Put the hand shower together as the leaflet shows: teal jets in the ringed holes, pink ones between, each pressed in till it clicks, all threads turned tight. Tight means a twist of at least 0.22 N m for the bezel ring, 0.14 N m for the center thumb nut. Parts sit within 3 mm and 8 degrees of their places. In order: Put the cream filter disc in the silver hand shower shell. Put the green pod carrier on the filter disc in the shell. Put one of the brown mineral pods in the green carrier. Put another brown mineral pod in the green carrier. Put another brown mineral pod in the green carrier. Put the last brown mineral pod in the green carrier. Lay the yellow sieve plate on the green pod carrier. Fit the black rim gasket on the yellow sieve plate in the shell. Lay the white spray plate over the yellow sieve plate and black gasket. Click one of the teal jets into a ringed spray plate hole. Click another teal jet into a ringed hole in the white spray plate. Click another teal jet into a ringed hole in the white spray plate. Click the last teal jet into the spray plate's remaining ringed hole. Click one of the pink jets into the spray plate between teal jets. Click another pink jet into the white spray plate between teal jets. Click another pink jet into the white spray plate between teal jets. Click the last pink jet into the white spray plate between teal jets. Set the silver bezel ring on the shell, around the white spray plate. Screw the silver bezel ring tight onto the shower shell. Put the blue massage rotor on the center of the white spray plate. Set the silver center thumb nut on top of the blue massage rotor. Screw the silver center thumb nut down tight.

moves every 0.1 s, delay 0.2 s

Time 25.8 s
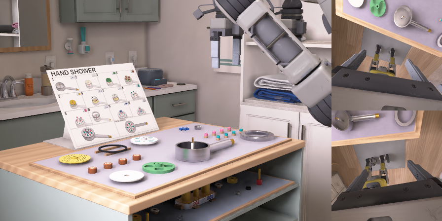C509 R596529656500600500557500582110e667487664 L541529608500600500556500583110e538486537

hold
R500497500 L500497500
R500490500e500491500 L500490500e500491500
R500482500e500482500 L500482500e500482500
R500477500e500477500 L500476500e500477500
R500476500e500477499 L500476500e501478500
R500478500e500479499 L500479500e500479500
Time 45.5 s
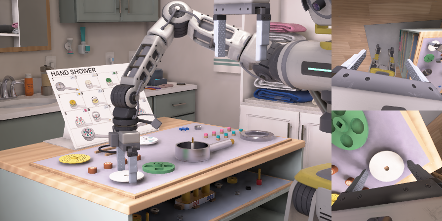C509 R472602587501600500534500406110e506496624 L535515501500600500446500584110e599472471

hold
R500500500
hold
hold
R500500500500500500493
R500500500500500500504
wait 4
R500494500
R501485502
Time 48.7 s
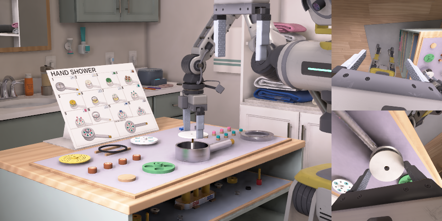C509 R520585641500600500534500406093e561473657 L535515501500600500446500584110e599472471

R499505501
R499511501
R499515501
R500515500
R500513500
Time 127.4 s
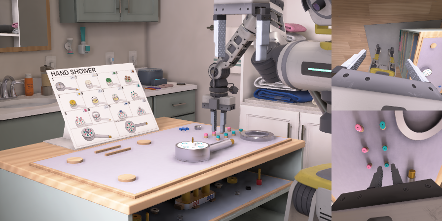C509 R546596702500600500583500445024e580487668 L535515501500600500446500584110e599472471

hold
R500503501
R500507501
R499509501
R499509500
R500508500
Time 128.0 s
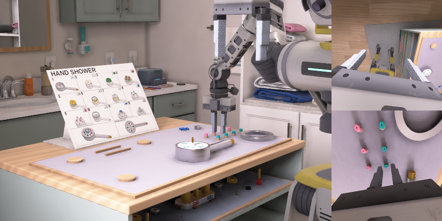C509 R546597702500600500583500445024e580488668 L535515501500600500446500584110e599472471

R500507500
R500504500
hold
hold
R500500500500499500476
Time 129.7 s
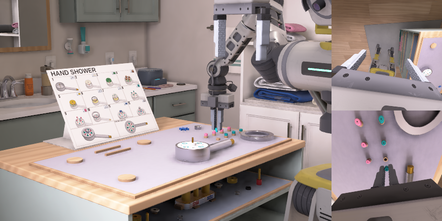C509 R543592697500600501584500445011e579483665 L535515501500600500446500584110e599472471

R473494455
R473498455
R473500455
R472501455
R472501455
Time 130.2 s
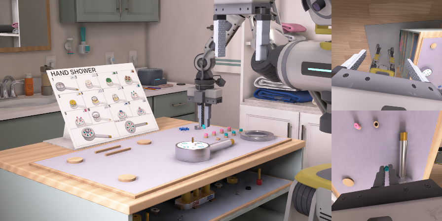C509 R530586675500600501584500445011e568473657 L535515501500600500446500584110e599472471

R474501457
R477503462
R483505473
R490505485
R496503494
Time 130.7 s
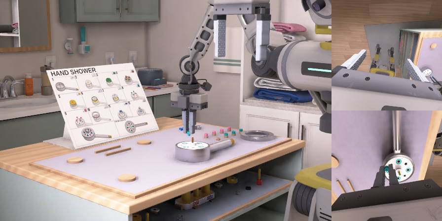C509 R516587651500600501584500445011e551469649 L535515501500600500446500584110e599472471

R499501498
hold
hold
R500504500
R500508500
R500509500
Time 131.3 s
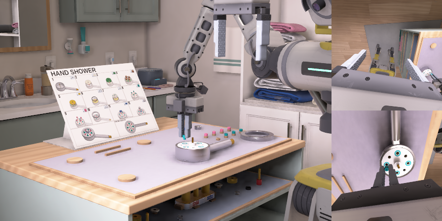C509 R513588647500600500584500445011e547470647 L535515501500600500446500584110e599472471

R500508500
R500509500
R500510500
R500509501
R500511500
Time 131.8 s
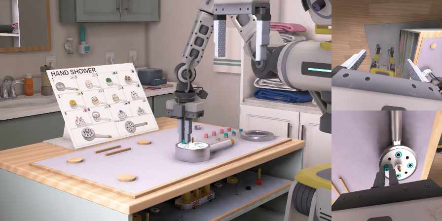C509 R513593647500600500584500445011e543472647 L535515501500600500446500584110e599472471

R500511500
hold
R500507500
R500504500
R500500500
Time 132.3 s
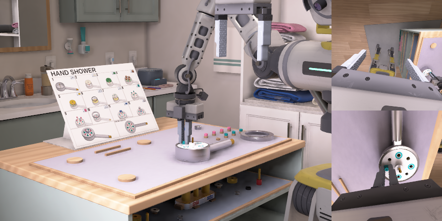C509 R513593647500600501584501445011e541472647 L535515500500600500446500584110e599472471

R500497500
R500497500
hold
hold
hold
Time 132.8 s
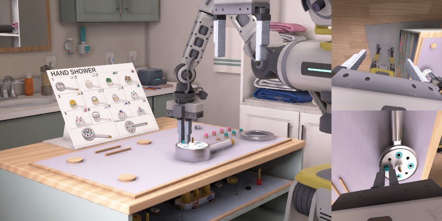C509 R513593647500600500584500445011e543472647 L535515501500600500446500584110e599472471

R500501500
R500503500500500500510
R500502500500500500506
hold
hold
hold
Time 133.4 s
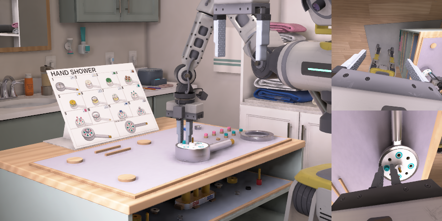C509 R513593647500600500584500445017e542472647 L535515501500600500446500584110e599472471

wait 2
R500494501
R502488503
R509486514
R518488527
R524493537
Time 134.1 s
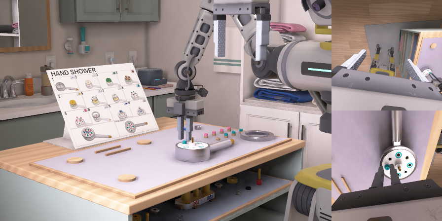C509 R514590648500600500584500445017e545471648 L535515501500600500446500584110e599472471

R528498542500500500503
R529500544
R529501545
R529500545
R529500545
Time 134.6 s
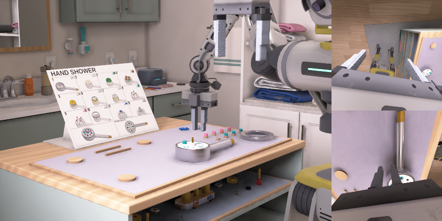C509 R528587669500600500584500445020e564472656 L535515501500600500446500584110e599472471

R529501544e521511508
R529502544500500499503e515511508
R528503544e514513509
R528505544e507514510
R526510540e499514511
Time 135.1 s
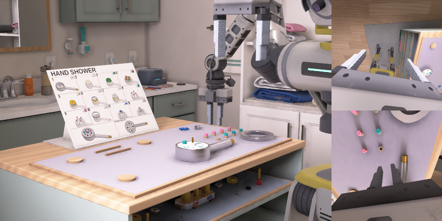C509 R543588694500600499584500445023e578478662 L535515501500600500446500584110e599472471

R522514535501500500500e499517512
R513517521
R505516508
R501509501
hold
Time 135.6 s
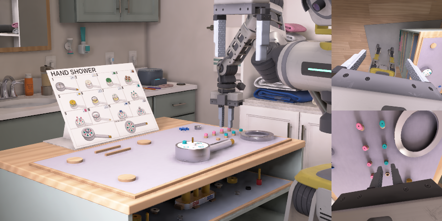C509 R554595710500600500584500445023e580487668 L535515501500600500446500584110e599472471

hold
hold
R500503501
R500507502
R500509501
R500509501
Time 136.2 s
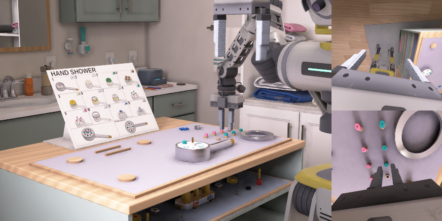C509 R554597711500600500584500445023e580489669 L535515501500600500446500584110e599472471

R500508501
R500507500
hold
R500501500
hold
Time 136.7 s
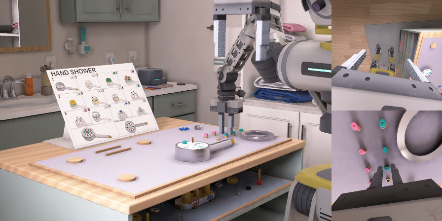C509 R554601711500600500584500445023e579492671 L535515501500600500446500584110e599472471

R500500500500500500476
hold
hold
hold
hold
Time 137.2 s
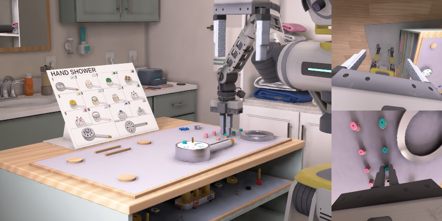C509 R554601711500600500584500445011e579492671 L535515501500600500446500584110e599472471

hold
R500493500
R499483499
R493471494
R485464487
R474468477
R465478469
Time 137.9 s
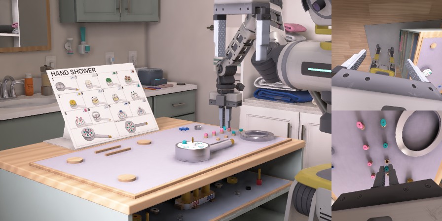C509 R552592709500600500584500445011e579487668 L535515501500600500446500584110e599472471

R461489464
R460496462
R462500460
R466501457
R471500453
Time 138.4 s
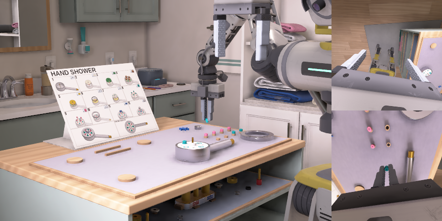C509 R533584691501600501584500445011e570475660 L535515501500600500446500584110e599472471

R475500451
R479500449
R483500447e476487476
R487500446e480489477
R490501447e489494485
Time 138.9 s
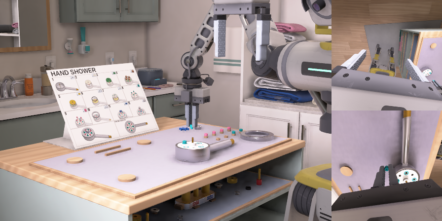C509 R519584665500600501584500445011e556469650 L535515501500600500446500584110e599472471

R491503449e489497490
R492505453e484499489
R494509467e483503493
R497511482e487506499
R499507493e493504502
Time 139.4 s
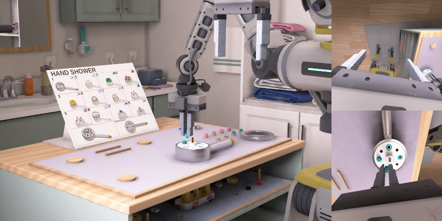C509 R515586638500600501584500445011e546465641 L535515501500600500446500584110e599472471

hold
hold
hold
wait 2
R499500501
hold
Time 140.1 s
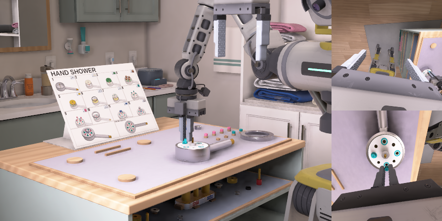C509 R514588635500600500584500445011e542467640 L535515501500600500446500584110e599472471

hold
hold
R500504500
R500507500
R500509500
R500508500
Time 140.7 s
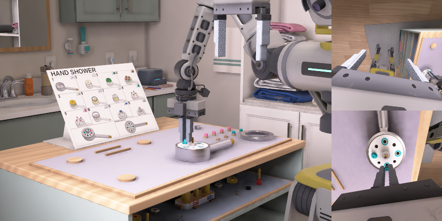C509 R514589635500600500584500445011e542468640 L535515501500600500446500584110e599472471

R500509500
R500509500
R500512501
R500511500
hold
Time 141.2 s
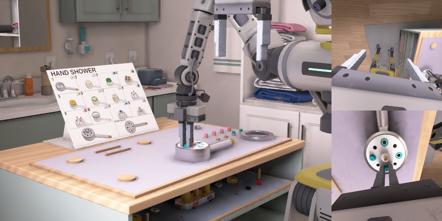C509 R514593635500600500584500445011e537470639 L535515500500600500446500584110e599472471

hold
R500507501
R500503501
R500499501
R500497501
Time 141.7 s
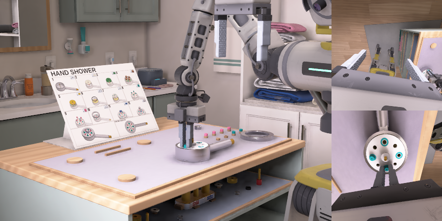C509 R514593635500600500584500445011e536470639 L535515500500600500445500584110e599472471

R500496500
hold
hold
hold
R500502500
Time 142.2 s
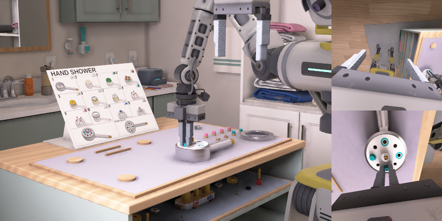C509 R514592635500600500584500445011e538469640 L535515501500600500446500584110e599472471

R500504500500500500510
R500504500500500500506
hold
hold
hold
hold
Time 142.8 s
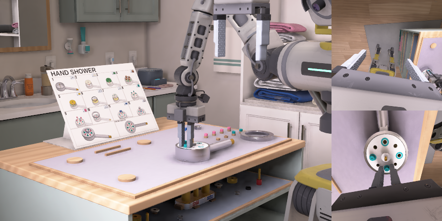C509 R514593636500600500584500445017e536470639 L535515501500600500446500584110e599472471

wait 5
R501493500
R501485502
R502478515
R505477530
R508484543
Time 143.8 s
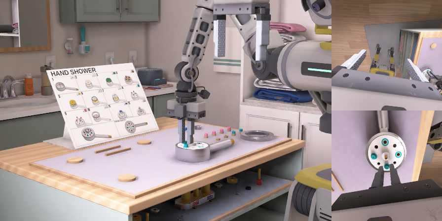C509 R514589636500600500584500445017e540468640 L535515500500600500446500584110e599472471

R510494551500500500503
R513500554
R515501554
R518500553
R521500552
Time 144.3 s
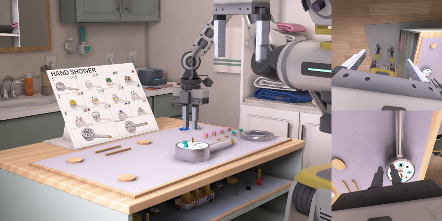C509 R519584661500600499584500445020e561470653 L535515501500600500446500584110e599472471

R524500551
R527500549
R531500547
R534500544e520510506
R537500541e510505502
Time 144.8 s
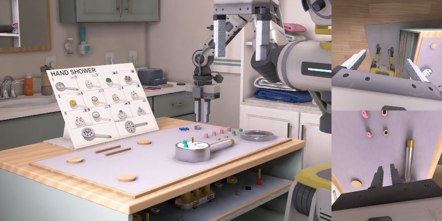C509 R532584689500600499584500445020e575478662 L535515501500600500446500584110e599472471

R539501539501500499503e506504502
R540504538e508509505
R539509536500500500500e505513508
R535517532e498516511
R528524526e499521514
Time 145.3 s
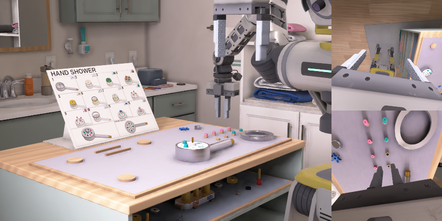C509 R552585710500600500583500445023e582483664 L535515501500600500446500584110e599472471

R516525515
R505520506
R500511501
hold
hold
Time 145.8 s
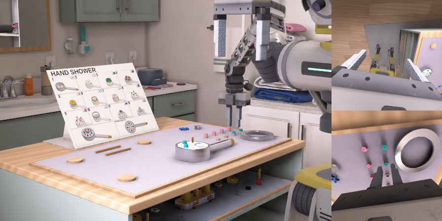C509 R562596720500600499584500445023e583492670 L535515501500600500446500584110e599472471

hold
R500503501
R501507502
R501509502
R500509501
R500508500501500500500
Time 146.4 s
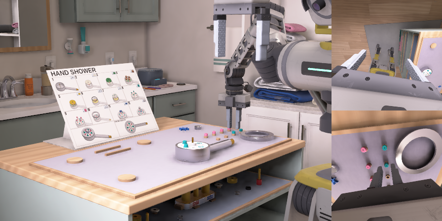C509 R562598720500600500583500445023e582494671 L535515501500600500446500584110e599472471

R500506500
R500503500
hold
hold
R500500500500500500476
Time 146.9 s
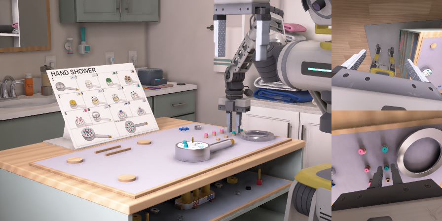C509 R562601720500600500584500445023e582496672 L535515501500600500446500584110e599472471

hold
hold
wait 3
R500494500
R499486498
R494476491
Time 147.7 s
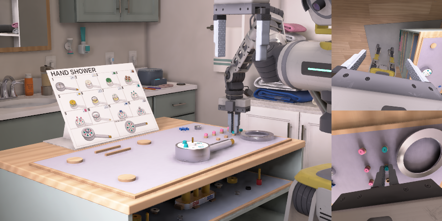C509 R562601720500600500584500445011e582496672 L535515501500600500446500584110e599472471

R488470483
R481473473e487468482
R475481464e478468481
R472489459e477473482
R471494459e479479484
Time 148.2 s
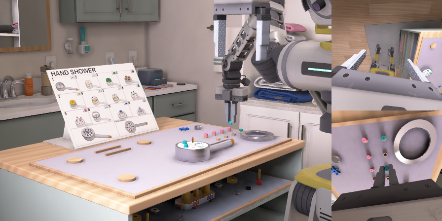C509 R557589713500600501584500445011e580484666 L535515501500600500446500584110e599472471

R471498458
R471499458
R471500458
R472500457
R474500456
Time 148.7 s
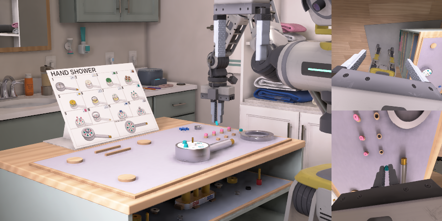C509 R542586691500600501584500445011e567472657 L535515501500600500446500584110e599472471

R477500457
R485500468
R492500481499500500500
R497500485497500500500e519504511
R497500488499500500500e540512525
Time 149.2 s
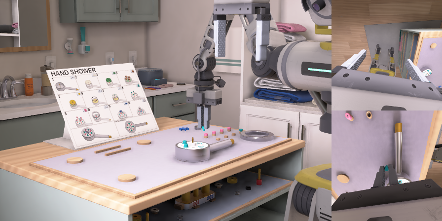C509 R530586669500600501584500445011e555467647 L535515500500600500446500584110e599472471

R496500492e530511519
R495500491e508504506
R495500488501500500500e496498498
R496500487
R496501478
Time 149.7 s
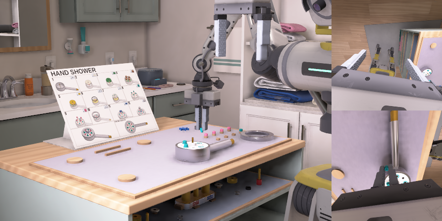C509 R528586663500600500584500445011e565470654 L535515501500600500446500584110e599472471

R495502466e485494490
R495504469
R497506481
R499505492
hold
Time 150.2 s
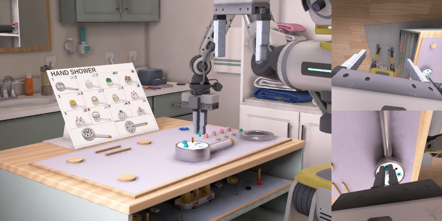C509 R525587650500600501584500445011e558467649 L535515500500600500446500584110e599472471

R500501499
hold
hold
R500503500
R500507500
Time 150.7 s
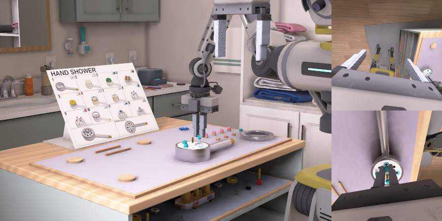C509 R525588647500600500584500445011e555468648 L535515501500600500446500584110e599472471

R499509500
R499508500
R500508500
R501509500
R500511500
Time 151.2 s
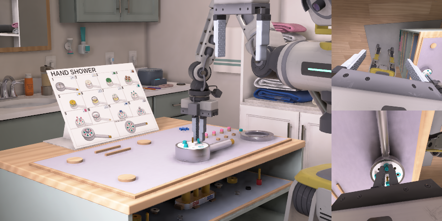C509 R525592647500600500584500445011e551469648 L535515501500600500446500584110e599472471

R500511500
R500511500
hold
R500508499
R500504499
